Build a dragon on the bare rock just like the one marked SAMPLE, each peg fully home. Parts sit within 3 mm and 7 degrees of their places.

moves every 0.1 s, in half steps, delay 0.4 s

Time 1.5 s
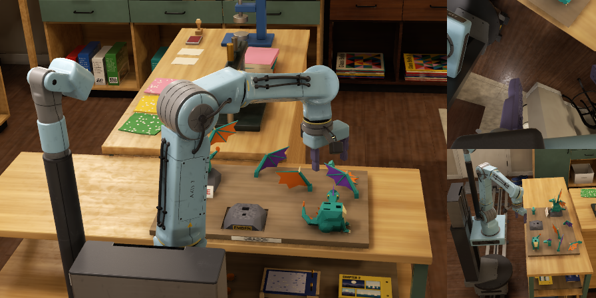C528 R545700608503600499585498552072e476641565

hold
R500496500
R500486500e500486500
R500472500e500470500
R500460500e500460500
R500452500e500458500
R500448500e500458500
R500454500e500458500
R500460500e500460500
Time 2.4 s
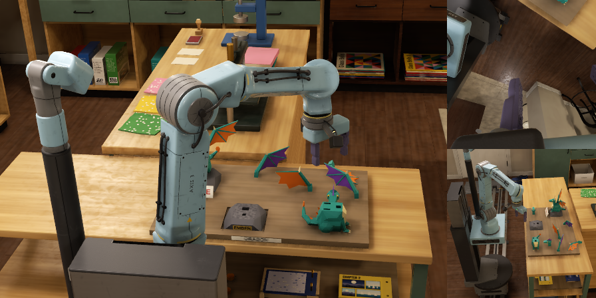C528 R545696608503600499585498552072e476637565

R500460500e500460500
R500462500e500460500
R500462500e500458500
R500460500e500458500
R500458500e500458500
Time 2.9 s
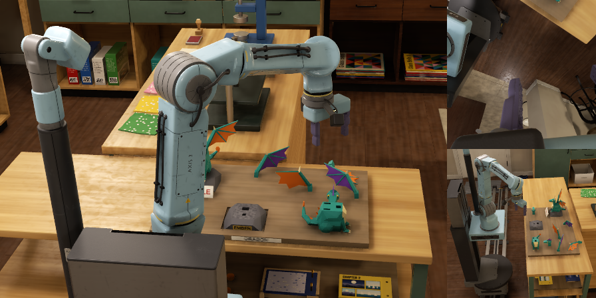C528 R545683608503600499585498552072e476626565

R500458500e500460500
R500462500e500460500
R500470500e501460502
R500484500e501472502
hold
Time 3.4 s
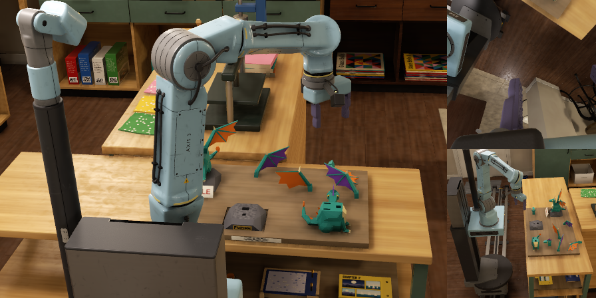C528 R545672608503600499585498552072e476615565

hold
hold
hold
hold
B500499496
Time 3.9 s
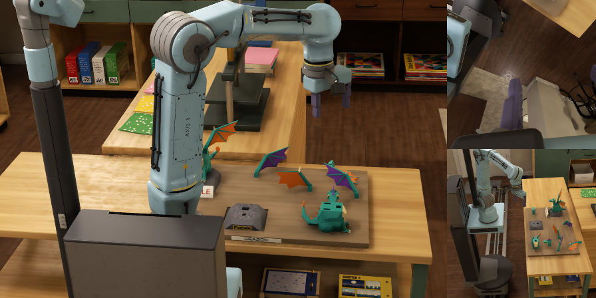C528 R545667608503600499585498552072e476606565

B500497484
B500494467
B500491451
B500489441
B501488435
B502489436
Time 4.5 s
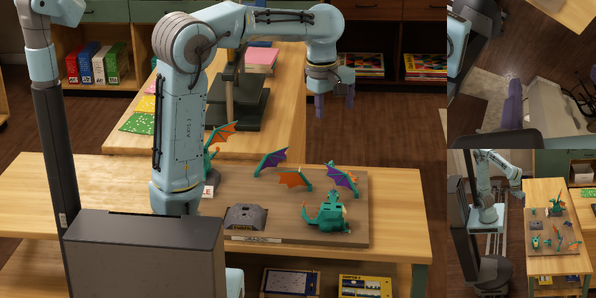C528 R548666605503600499587498550072e477607564

B502490440
B502492452
B502494466
B501497483
hold
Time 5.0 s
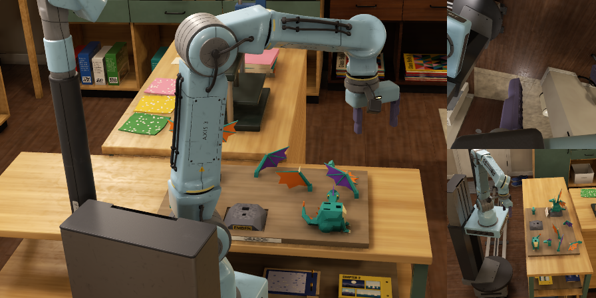C528 R566666584502600498596498528072e487607560

hold
hold
hold
R498512525501520503500
R494526552501542506500
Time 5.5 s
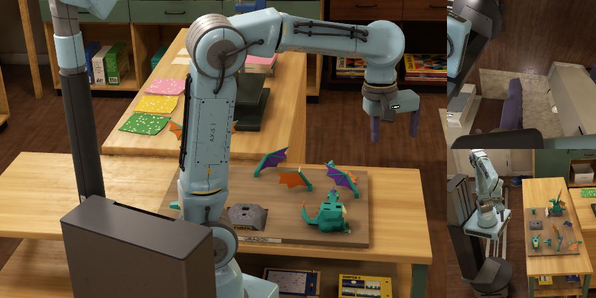C528 R571666575502600498598498520072e492607558

R492548569500556507500
R491564574500562507500
R490576578500564507500
R490580578499564509500
R489582577499564509500
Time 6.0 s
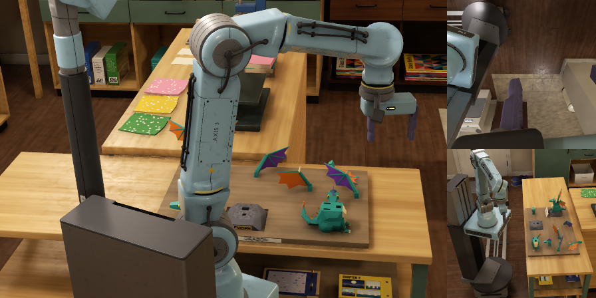C528 R570670583499600498600501499072e494607559

R490584575497562508500
R491586574494562508500
R490584571494560508500
R489584573493560510500
R489586573493560510500
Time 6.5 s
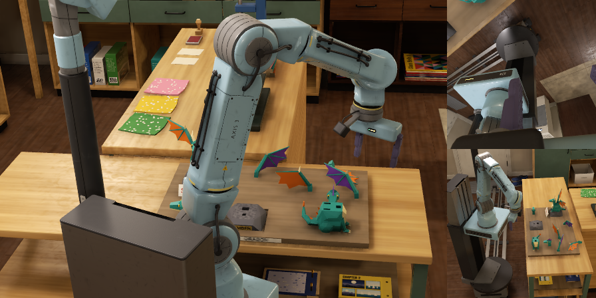C528 R567692604490600501582508443072e505609567

R492584572492558509500
R492584572490558508500
R491582574490556508500
R489580573490556510500
R493562560492546509500
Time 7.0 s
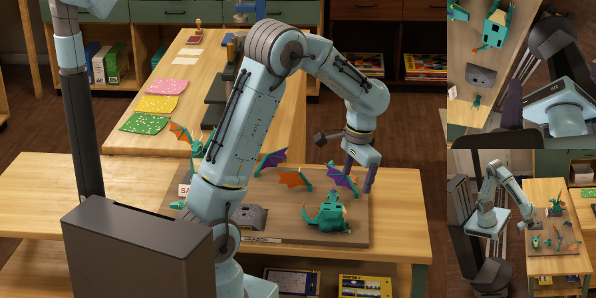C528 R565716624482598502536509407072e520617581

R495540543494532505500
R496520524496518502500
R500506507
hold
hold
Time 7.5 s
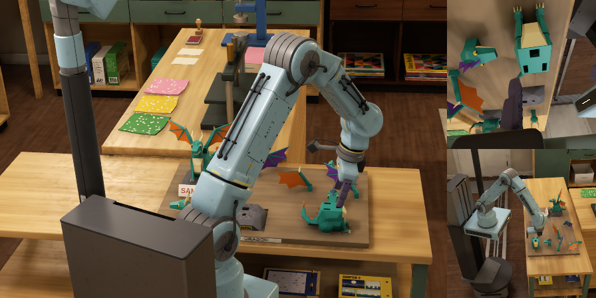C528 R562735642475597504489501401072e530630601

R500524500500500500494
R501546498
R501554498e528526509
R501550496e527524506
R500538493e517518507
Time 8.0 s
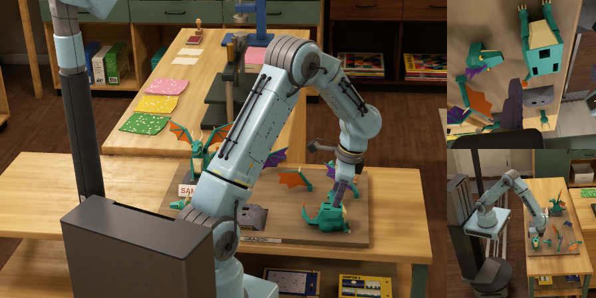C528 R562737644475597504484500401072e531633604

R499524494
R498512496
hold
hold
R500500500501500498460
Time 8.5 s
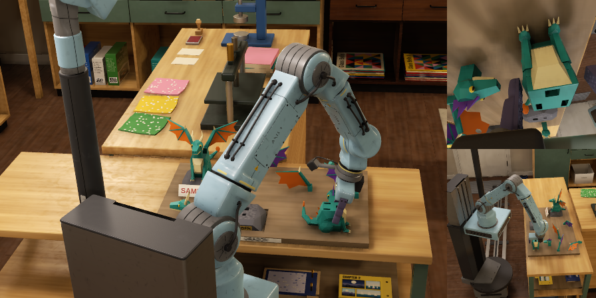C528 R562750643475597504484499401066e537639607

R500500500501500498460
R500498500500500500460
R500500500500500500460
R500500500500500500490
R500500500500500500490
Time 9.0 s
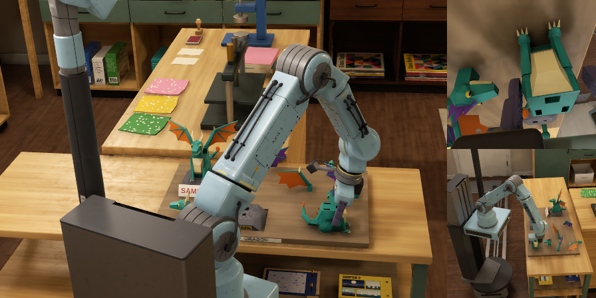C528 R562751643475597504484500401059e537639607

R500500500500500500490
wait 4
R500484500
R497470501500502500500
R489460502500510500500
R472456505498520499500
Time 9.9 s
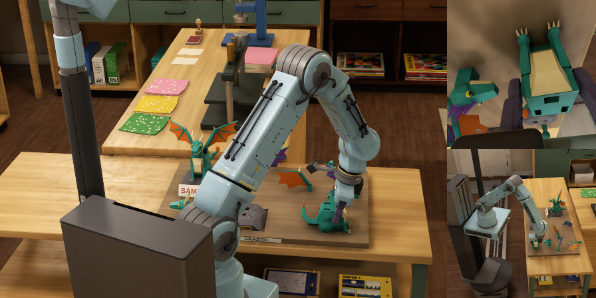C528 R562751643475597504484500401053e537639607

R442460511495542497500
R414466516493562493500
R402472520493570493500
R402476520497572493500
R403478518501572496500
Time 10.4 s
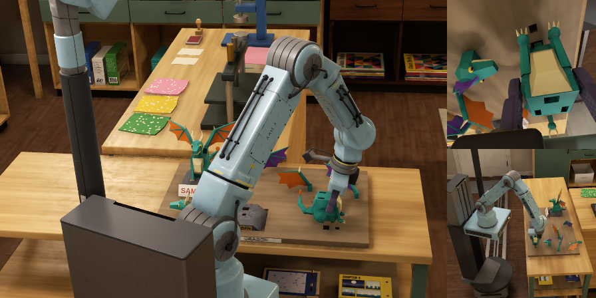C528 R558742644477597507472500404053e532634605

R401480517501574498500
R406484518501570498500
R413488518503564499500
R414492516506562502500
R418496514508560503500
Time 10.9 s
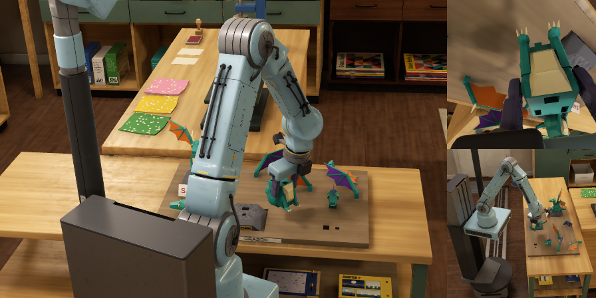C528 R531736649490598516418500443053e506622605

R425502514506552502500
R440508510506538502500
R461510507504526501500
R484504502
hold
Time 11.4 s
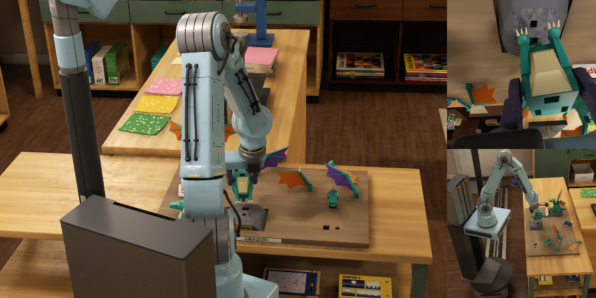C528 R507734653500597524400500500053e485617603

hold
hold
R517508490
R533516479502502501500
R541520475
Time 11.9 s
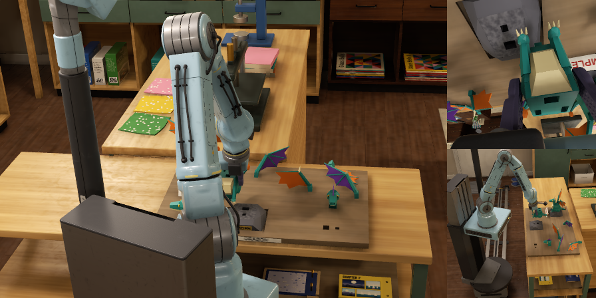C528 R500735655504597526401499516053e477618603

R539520475499500502500
R524520482
R511520491
R502516497
R500512500
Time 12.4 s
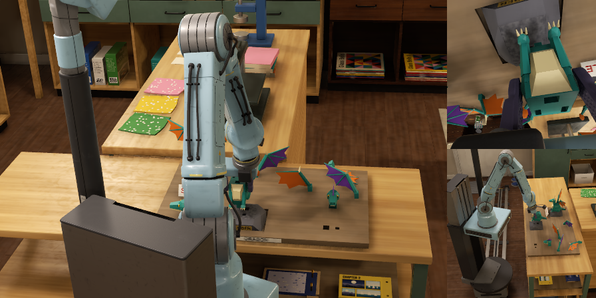C528 R507739650503596526401499517053e485618604

R500510500502500501500
R498512499
R500514500
R500514500
R500510500
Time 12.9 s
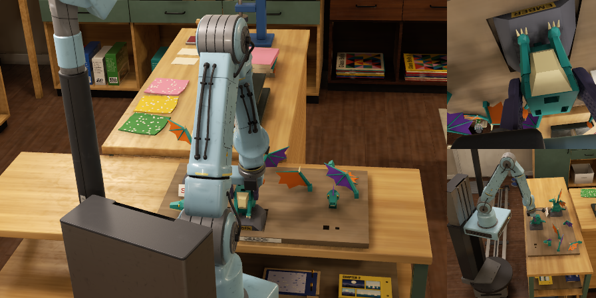C528 R509744649503597525401499516053e494620606

hold
hold
R500508500498500499515
hold
R499504502
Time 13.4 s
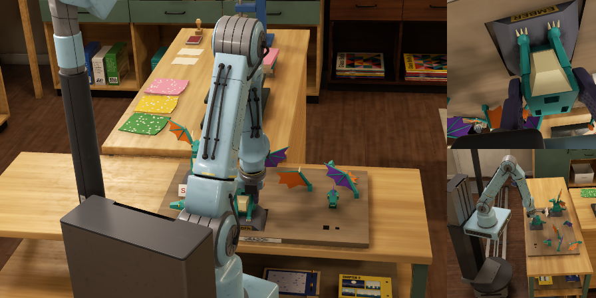C528 R509746649503596526401498517053e502622606

hold
R500496500
R506486499
R510472500
R509458504499496497500e434480484
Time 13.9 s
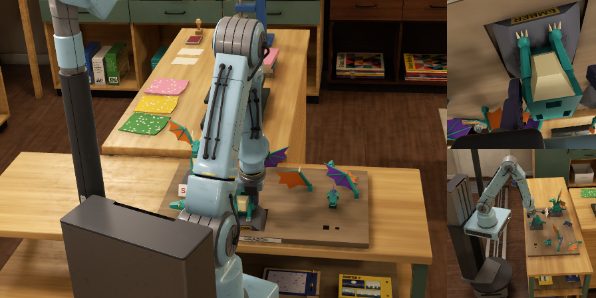C528 R509747649503597526401499517068e503622607

R507452507498492496500e438480477
R510450507498490496477e448482477
R524460529493468488500e461496500
R543478558487436477500
R553492575481418470500
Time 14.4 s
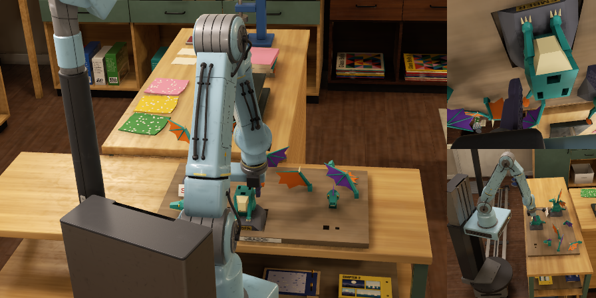C528 R511740649503597526401500514068e493619604

R554496578481412470500
R555496576479412474500
R555500576475412476500
R555504576474412478500
R553506575473414479500
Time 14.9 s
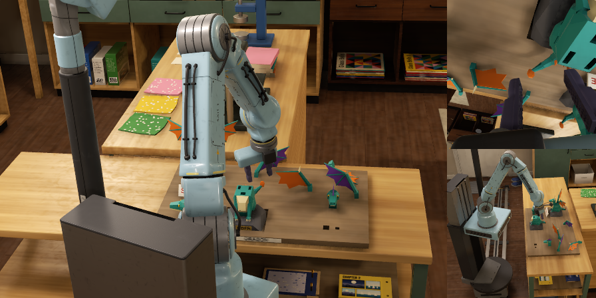C528 R520732662510598519408516463045e484620608

R555508576472412481500
R554514578470412484500
R553518575469414486500
R555520576466414486500
R554526578463416490500
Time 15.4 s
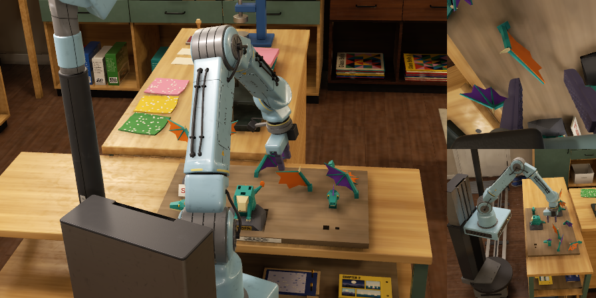C528 R535732683521597507472513405045e490632623

R553534575462420491500
R549540567466426494500
R543548561469436496500
R537548552475448498500
R528546541481462499500
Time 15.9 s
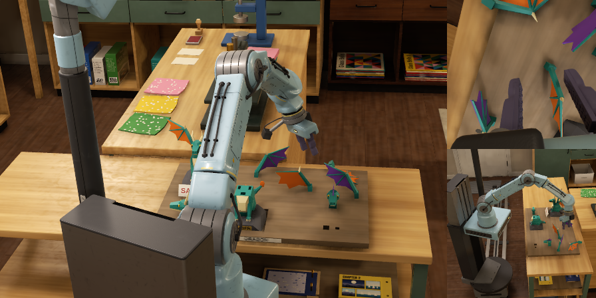C528 R550738704531595496550480416045e502652638

R518540527487474498500
R509526516494486498500
hold
hold
hold
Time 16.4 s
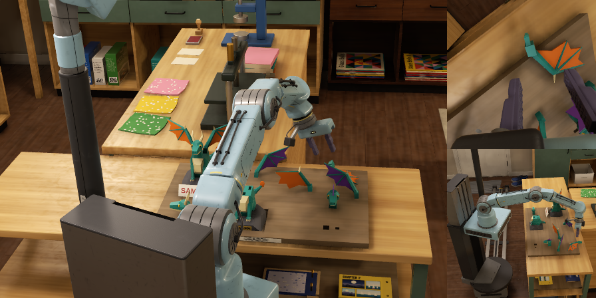C528 R560750718538592490582461457045e512681650

hold
hold
R517512500500500500478
R533526501501500498500
R533530501
R524526500
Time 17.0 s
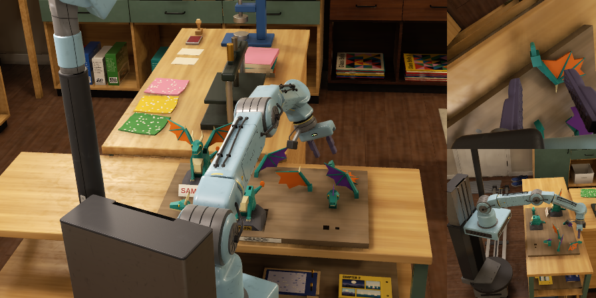C528 R561752720539591490583460461045e512687651

R516524498
R511524498501500498500
R511520498
R509512497
R507506497
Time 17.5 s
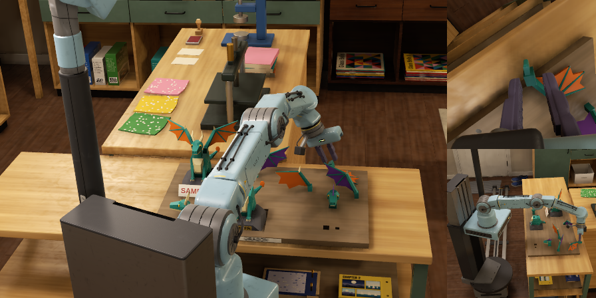C528 R567757720540591490583460461023e516695651

hold
hold
R500500500500500500477
hold
hold
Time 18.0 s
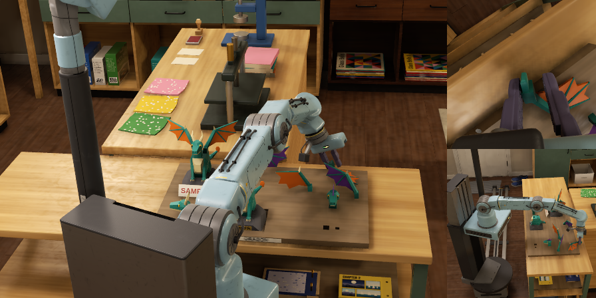C528 R570762719540591491583459461023e518698651

hold
hold
hold
hold
hold
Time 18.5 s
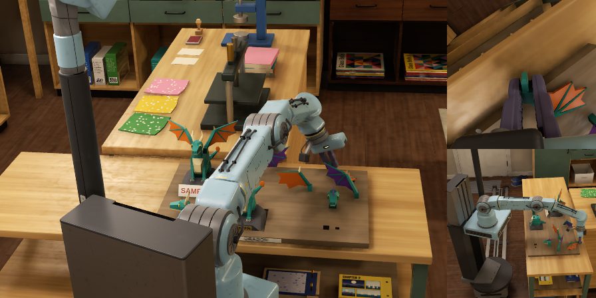C528 R570762719540591491583459461011e518698651

R500486500
R500468500
R498448496500498500500
R493438488
R487434477502496501500
R482438466502492501500
